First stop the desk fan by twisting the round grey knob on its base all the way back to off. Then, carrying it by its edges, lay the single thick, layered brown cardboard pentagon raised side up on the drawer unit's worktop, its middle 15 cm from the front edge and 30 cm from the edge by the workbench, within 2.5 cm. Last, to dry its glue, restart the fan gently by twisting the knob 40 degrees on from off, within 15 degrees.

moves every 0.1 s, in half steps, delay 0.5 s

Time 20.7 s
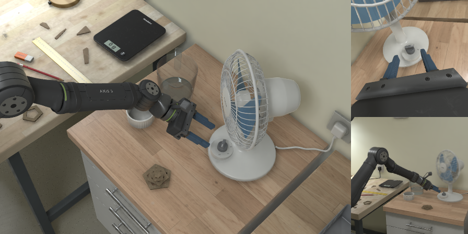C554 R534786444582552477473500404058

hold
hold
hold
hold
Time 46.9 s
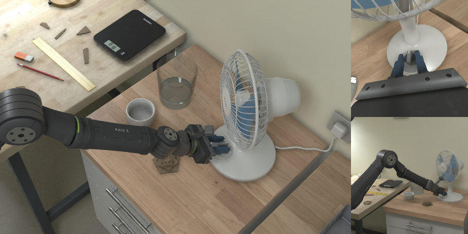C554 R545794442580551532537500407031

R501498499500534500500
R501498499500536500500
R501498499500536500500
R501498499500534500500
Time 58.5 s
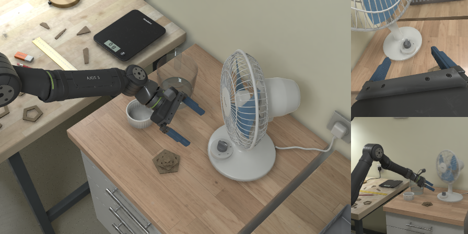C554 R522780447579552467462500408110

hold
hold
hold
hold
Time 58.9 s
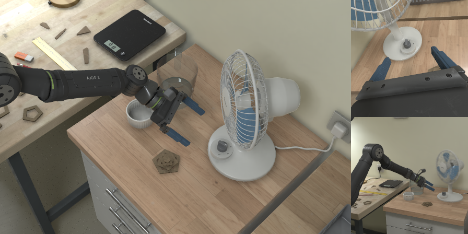C554 R522780447579552467462500408110

hold
hold
hold
hold
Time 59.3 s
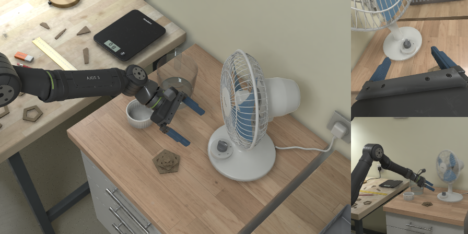C554 R522780447579552467462500408110

hold
hold
hold
hold
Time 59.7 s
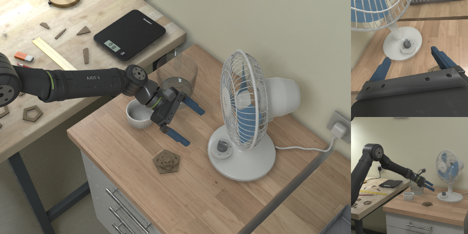C554 R522780447579552467462500408110

hold
hold
hold
hold
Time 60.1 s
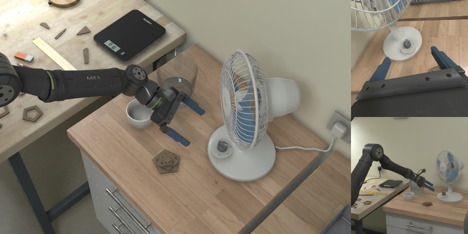C554 R522780447579552467462500408110

hold
hold
hold
hold
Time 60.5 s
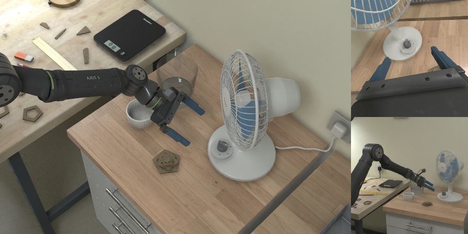C554 R522780447579552467462500408110

hold
hold
hold
hold
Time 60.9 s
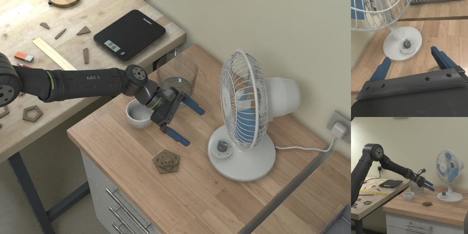C554 R522780447579552467462500408110

hold
hold
hold
hold
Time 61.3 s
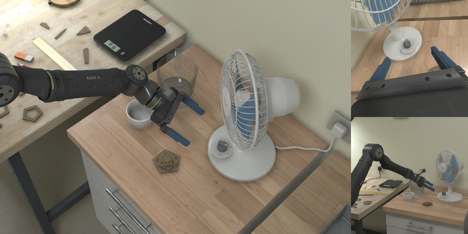C554 R522780447579552467462500408110

hold
hold
hold
hold
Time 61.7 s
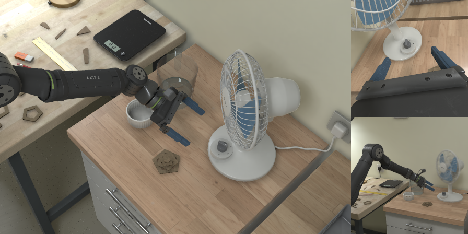C554 R522780447579552467462500408110

done
